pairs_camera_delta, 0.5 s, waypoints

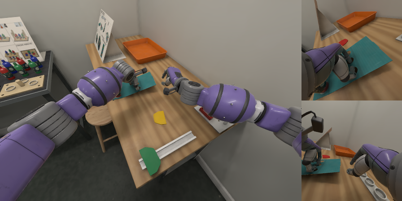R 67 -108 593, -35 12 93, 6 -99 15, 7, tips 16 31 125, 16 63 125, 6 43 74, -10 40 66. L -78 -81 669, 24 60 77, 28 71 -64, 5, tips 17 -32 107, 18 -60 108, 6 -44 64, -10 -42 56. Base. Head -11 48. Camera 1266, 0 -67 -74

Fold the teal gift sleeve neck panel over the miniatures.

R: position x=-58 y=+22 z=-4 rotation rx=+0.7 ry=-14.1 rz=-15.4 grip=-6 thumb thumb_x=-1 thumb_y=+10 thumb_z=+0 index index_x=+0 index_y=-9 index_z=+0 middle middle_x=+0 middle_y=+1 middle_z=-1 ring ring_x=+0 ring_y=+0 ring_z=+0 | L: position x=-16 y=-21 z=-31 rotation rx=+5.2 ry=+14.0 rz=-12.4 grip=-5 thumb thumb_x=+0 thumb_y=-7 thumb_z=-4 index index_x=+2 index_y=+9 index_z=-5 middle middle_x=+0 middle_y=-1 middle_z=-1 ring ring_x=+0 ring_y=-1 ring_z=-1 | base forward=+0 left=+0 turn_left=+0.0
